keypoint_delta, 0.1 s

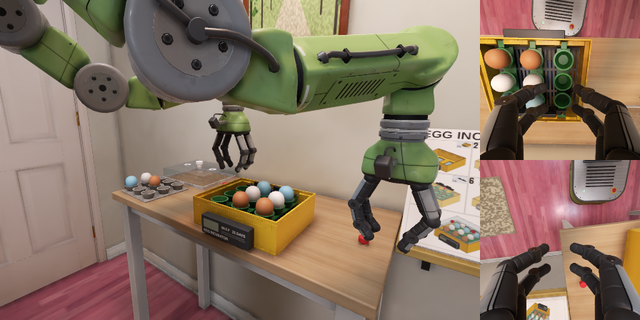R 235 195 351, 0 100 0, -73 0 69, 31, tips 18 -24 147, 18 23 147, -18 24 147, -18 -24 147. L -17 160 670, 1 100 0, -79 1 61, 39, tips 18 28 146, 18 -28 146, -18 -27 146, -18 28 146. Base. Camera 320, 0 21 98, 100 0 0

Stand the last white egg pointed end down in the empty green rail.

R500500500503500498496500504t500500500i500500500m500499500r500501500 L453500537495500503501501496t500499500i500500500m500500500r500500500 B500500500
